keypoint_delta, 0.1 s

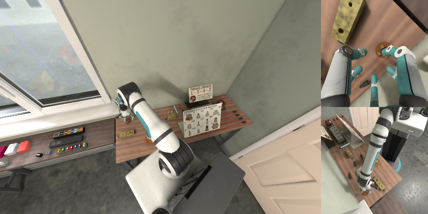R -327 908 619, 2 100 2, 8 -2 100, 68, tips 0 -42 147, 40 -13 146, 25 34 146, -25 34 147, -40 -13 146. Base. Camera 1008, 0 77 64, 100 0 0

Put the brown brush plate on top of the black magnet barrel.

R482526528488500495505501502t500500500i500500500m500500500r500500499l500500500 B500500500
